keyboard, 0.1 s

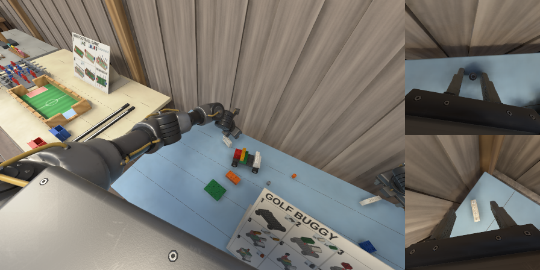R 695 609 216, 48 87 12, 24 0 -97, 74. L 177 700 578, 38 86 33, 64 0 -77, 36. Base. Camera 718, 0 78 63, 100 0 0

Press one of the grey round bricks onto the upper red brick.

L> x36
